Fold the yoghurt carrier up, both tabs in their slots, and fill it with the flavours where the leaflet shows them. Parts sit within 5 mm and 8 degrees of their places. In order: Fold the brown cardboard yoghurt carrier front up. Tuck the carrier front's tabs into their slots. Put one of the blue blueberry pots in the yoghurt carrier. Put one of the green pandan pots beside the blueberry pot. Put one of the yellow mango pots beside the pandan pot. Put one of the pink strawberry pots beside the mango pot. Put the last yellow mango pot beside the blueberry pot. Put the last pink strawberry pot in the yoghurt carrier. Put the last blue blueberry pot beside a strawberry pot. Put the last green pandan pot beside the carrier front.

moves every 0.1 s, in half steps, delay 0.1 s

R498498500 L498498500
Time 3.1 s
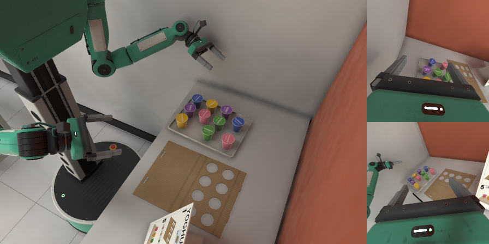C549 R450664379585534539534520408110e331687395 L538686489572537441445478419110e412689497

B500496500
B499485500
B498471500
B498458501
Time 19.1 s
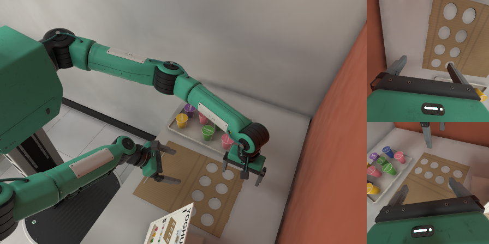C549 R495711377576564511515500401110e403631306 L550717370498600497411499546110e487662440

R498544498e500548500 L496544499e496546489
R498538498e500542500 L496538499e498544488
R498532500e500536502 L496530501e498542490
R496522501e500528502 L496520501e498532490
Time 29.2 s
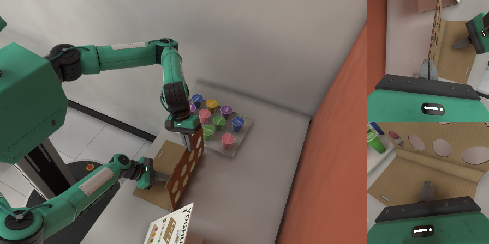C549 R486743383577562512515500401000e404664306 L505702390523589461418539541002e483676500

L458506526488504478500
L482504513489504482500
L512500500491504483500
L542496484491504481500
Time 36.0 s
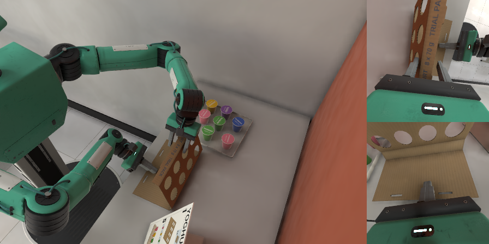C549 R473743391574562474466501406000e413671323 L493710397477596483411486542050e484677495

L466506516506500513500
L481502508503500508500
L492500503503500504500
hold
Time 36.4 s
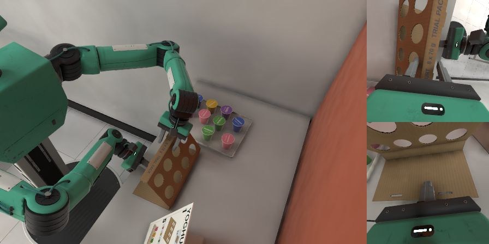C549 R473743391574562474466501406000e413671323 L485711401468594487412475542050e483678497

hold
L494502501503500506500
L485506507506500511500
L475512511509500519500
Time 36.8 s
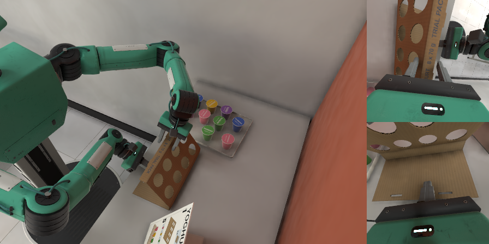C549 R473743391574562474466501406000e413671323 L484711401466593488413473541049e483678497

L468518516513500526497e501506494
L466522516514500530500
L472522513514500530494
L479518510513500524500
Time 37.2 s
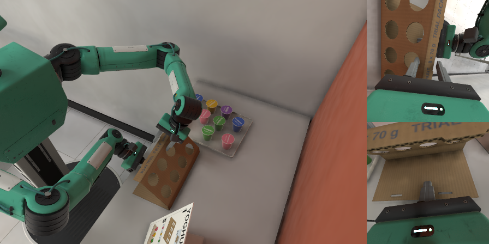C549 R473743391574562474466501406000e413671323 L479714404452588495418458539047e483680496

L487512506509500519495
L494510503506498509500
R497528496 L500508500503498504494
L504506497
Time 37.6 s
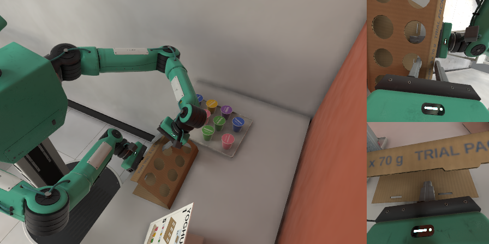C549 R473743391574562474466501406000e413671323 L475718406438579501426442535037e483682494

L506504497500500500494
L508506497
L508504497500500498493
L508506497
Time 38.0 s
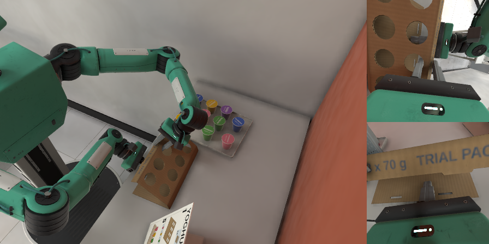C549 R473743392574562474466501406000e413671323 L476719405437578501427441535026e483683493

L506504497
hold
hold
L504502497500500498497
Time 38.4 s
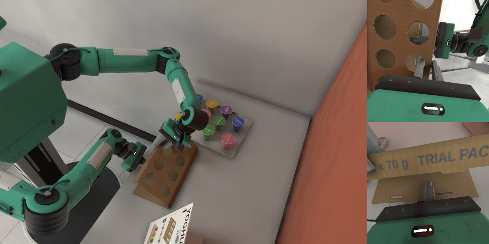C549 R472743392574562474466501406000e413671323 L476720405438578501427441535021e484683493

L504502497500500498497
L504502497
L504502497500500498490
L504502497500500498490
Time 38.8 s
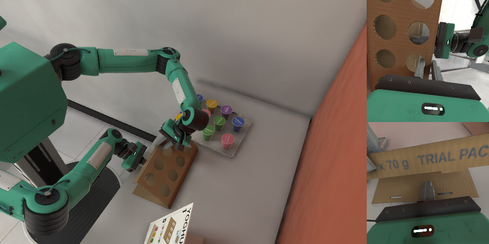C549 R473743392574562474466501406000e413671323 L477720405437578502427441535019e484683493

L504502499500498498492
L502502500500498498492
L502502500500500498492
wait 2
L502504498499498496500
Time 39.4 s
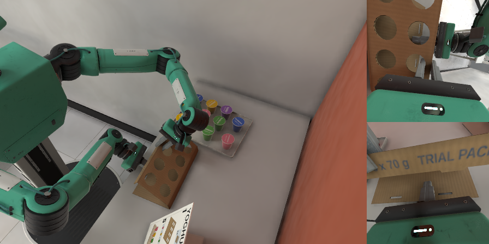C549 R473743391574562474466501406000e413671323 L477720405437578502427441535016e484683492

L500506498497498492500
L498512498496496489500
L495514497494494487500
L495518497493494485500
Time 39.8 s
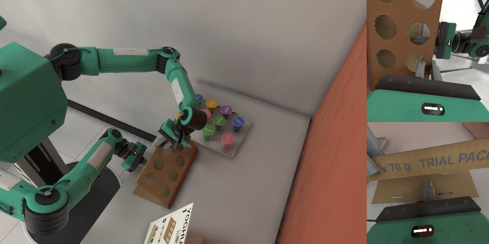C549 R473743392574562474466501406000e413671323 L476721405440580500425444536016e483683494

L497518494493494483500
L499520494493494483500
L503520491493494483500
L504520491493496485500
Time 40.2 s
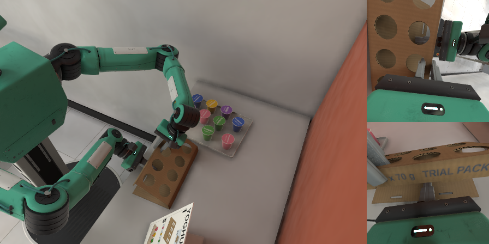C549 R473743392574562474466501406000e413671323 L475724406449586496420454537016e482683498

R497526494 L506518491494496487500
R495522497501498508500 L504514491494496489500
R490514500501494508500 L503510493
R482504503501490508500
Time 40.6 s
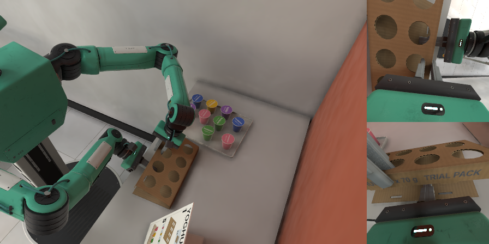C549 R472743392574562474466501406000e413671323 L476727405456590493416462539016e481683500

R476492504501488508500 L499502494
R465482506502482510500e492472477 L495498497
R455476508502476512500e488460470 L494496501500498502500
R446476506503472514500 L494496501
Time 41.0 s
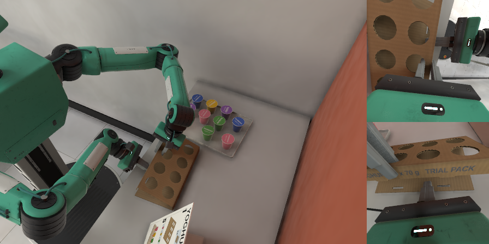C549 R469742392573566480473500404000e411668319 L476728404458590491415464538016e481683500

R448478503503470516510
R459476497501468518500
R470474493497468517516 L496502499500500498500
R482468489497468517500 L496506501497500494500
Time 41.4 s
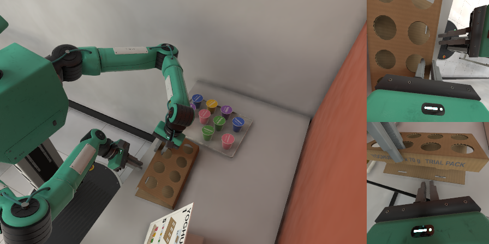C549 R458737393567574498497500400010e407659310 L476728405457590491415463537016e481684501

R489464486497468515513e472436467 L496510501496500491500
R493462485497468515500e473434474 L494512501496500489500
R493464485495466515512e474436480 L494516501494500487500
R493464485497468515500e472442483 L494516503493500485500
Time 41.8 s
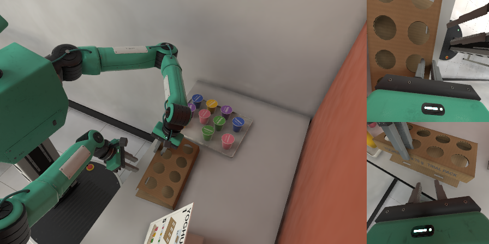C549 R455729391557581510521497402035e401646303 L475729405462592489413468538016e480683502

R493464485497468515513e471442485 L494516501493500485500
R493462483497468515500 L494516501493500485500
R493462483495468515512 L494516501493500485500
R501466482494468513500 L494514501493500485500
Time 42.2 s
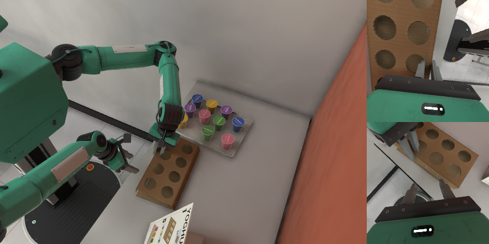C549 R454722387544588520544498410060e395633300 L474733405472595485410480539016e478684506

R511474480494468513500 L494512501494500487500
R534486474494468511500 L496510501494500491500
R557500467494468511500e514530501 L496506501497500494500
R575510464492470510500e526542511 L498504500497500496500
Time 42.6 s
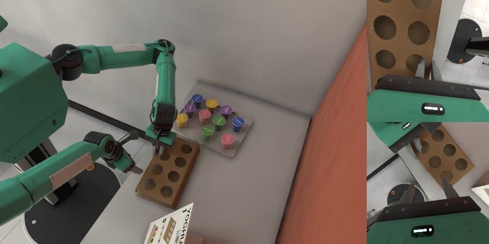C549 R458716383530592525564499423072e392631298 L474736405481596481409490540016e477684509

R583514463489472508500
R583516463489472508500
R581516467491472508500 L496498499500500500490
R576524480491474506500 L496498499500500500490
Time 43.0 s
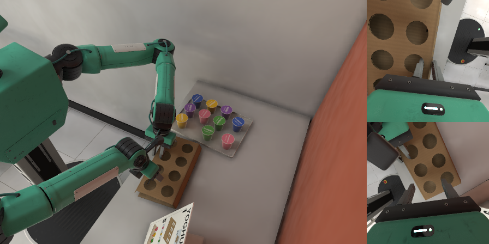C549 R473719376520595524577500436072e399640302 L474737406482596480409492540023e476684510

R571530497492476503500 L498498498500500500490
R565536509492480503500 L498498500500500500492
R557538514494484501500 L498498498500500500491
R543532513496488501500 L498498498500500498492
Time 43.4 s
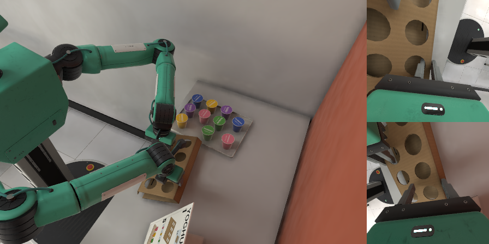C549 R491726373509597521588502453072e408651314 L474737406482596480409491540016e476684509

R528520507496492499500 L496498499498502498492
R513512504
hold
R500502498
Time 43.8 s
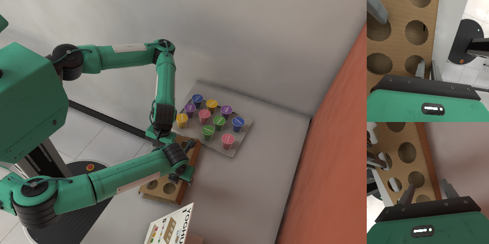C549 R498730376506598520591502459072e413656322 L474737406482597481408490538016e477684509

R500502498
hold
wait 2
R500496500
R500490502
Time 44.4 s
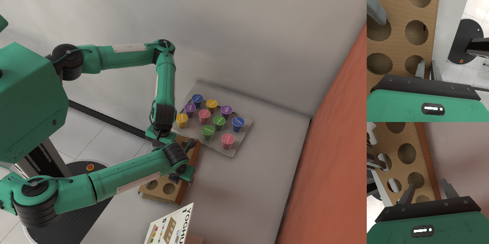C549 R498730376507598520591502459072e413656323 L474737406482597481408490538016e477684509

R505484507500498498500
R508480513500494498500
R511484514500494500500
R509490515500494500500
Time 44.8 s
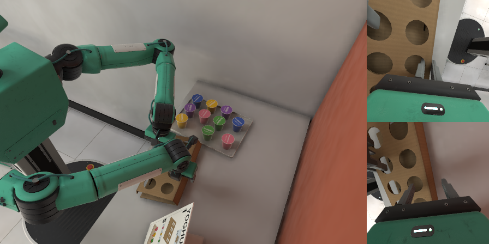C549 R500727378507598520592501462072e414656325 L473736406482596480409492540016e476684509

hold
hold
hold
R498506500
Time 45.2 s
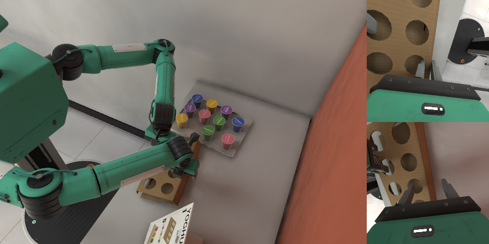C549 R501727379506598520593501464072e415656327 L474737406482596480409492540016e476684509

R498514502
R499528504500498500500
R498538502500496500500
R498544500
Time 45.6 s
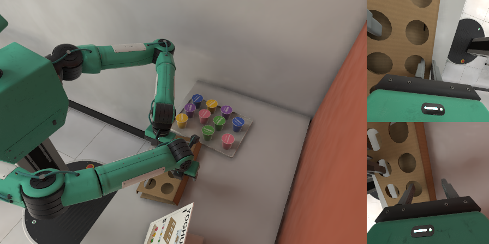C549 R501732380506598520594502465072e415658328 L474737406482596480409492540016e476684509

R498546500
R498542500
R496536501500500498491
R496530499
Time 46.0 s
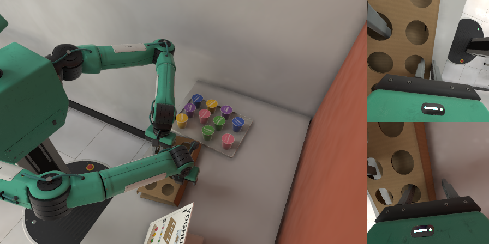C549 R501741380505598520594502465069e416664330 L474737406481596481409490539016e477684509

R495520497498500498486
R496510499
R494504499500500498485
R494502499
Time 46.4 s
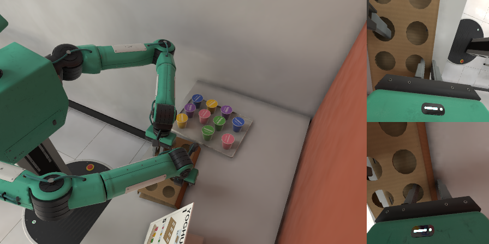C549 R500744381505598520594502465040e416666330 L474737405482596481408490539016e477684509

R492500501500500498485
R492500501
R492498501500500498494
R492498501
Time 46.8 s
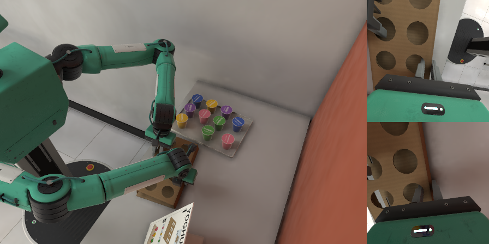C549 R499744381506598520594501466019e415666329 L474737406482596481409491539016e477684509

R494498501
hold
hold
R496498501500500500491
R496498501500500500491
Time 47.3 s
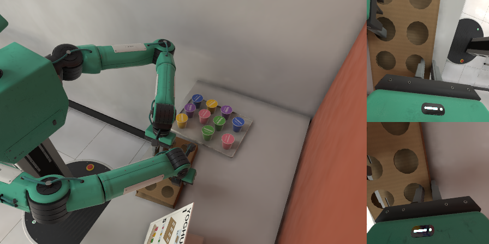C549 R499744381507598519594501465018e415665328 L473737406482596481409490540016e477684509

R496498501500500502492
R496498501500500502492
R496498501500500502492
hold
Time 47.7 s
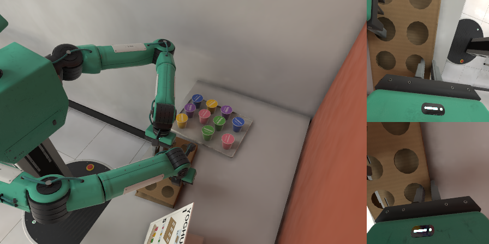C549 R499744381507598519594501465016e415665328 L473737406481596481409490540016e476684509

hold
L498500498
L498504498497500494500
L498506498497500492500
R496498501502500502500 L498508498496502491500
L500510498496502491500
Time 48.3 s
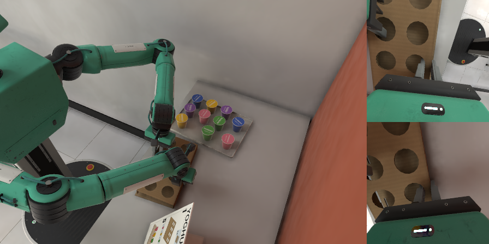C549 R499744381507598519594500465016e415665328 L473738406484597480408493539016e476684510

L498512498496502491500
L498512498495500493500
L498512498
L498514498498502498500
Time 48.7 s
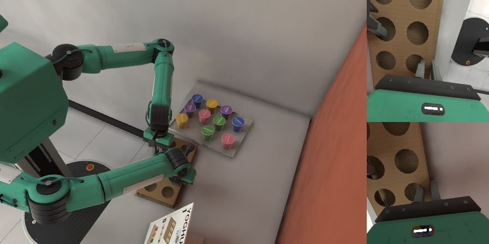C549 R499745381508598519594499465016e415665328 L474740406489597478408499540016e475684511

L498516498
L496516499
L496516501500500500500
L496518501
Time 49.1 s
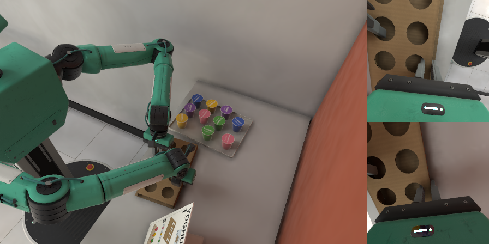C549 R499745381508598519594500465016e415666328 L474742405491597476408501540016e475685511

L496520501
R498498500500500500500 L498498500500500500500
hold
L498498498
